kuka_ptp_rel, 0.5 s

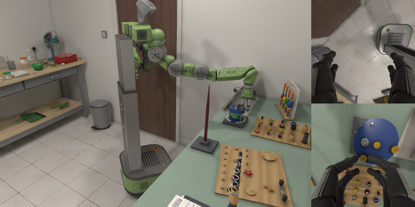R joints 33 53 20 25 42 -122 -44, 593 -536 128, 0 0 -100, 61 79 0, 20, tips 18 -18 147, 18 18 147, -18 17 147, -18 -17 146. L joints 99 -59 95 77 118 151 108, 37 471 124, 0 0 -100, 0 -100 0, 126, tips 18 74 147, 18 -74 147, -18 -74 147, -18 74 147. Torso joints 700. Base. Camera -387 -1713 820, 26 87 -41, 96 -29 -3

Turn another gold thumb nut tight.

R: PTP_REL {A1 -1.38, A2 -2.77, A3 -1.34, A4 7.47, A5 3.33, A6 -5.31, A7 -49.52}
R: GRIP(20.1)
